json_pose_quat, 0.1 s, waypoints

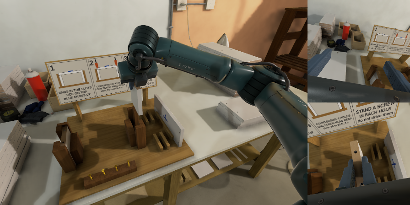R 577 -145 251, 58 0 -81, 0 -100 0, 15. L 445 301 344, 94 -19 -30, -19 -98 2, 110. Base. Head -22 36. Camera 111 -33 513, 76 -30 -58, -37 -93 0
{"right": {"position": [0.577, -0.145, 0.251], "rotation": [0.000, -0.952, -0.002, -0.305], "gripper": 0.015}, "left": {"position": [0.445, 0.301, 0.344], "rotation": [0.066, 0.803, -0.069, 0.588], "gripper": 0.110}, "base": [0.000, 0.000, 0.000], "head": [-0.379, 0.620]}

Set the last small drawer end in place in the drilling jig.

{"right": {"position": [0.556, -0.123, 0.236], "rotation": [0.002, -0.954, -0.002, -0.301], "gripper": 0.000}, "left": {"rotation": [0.070, 0.803, -0.075, 0.587]}, "base": [0.000, 0.001, 0.000], "head": [-0.372, 0.635]}
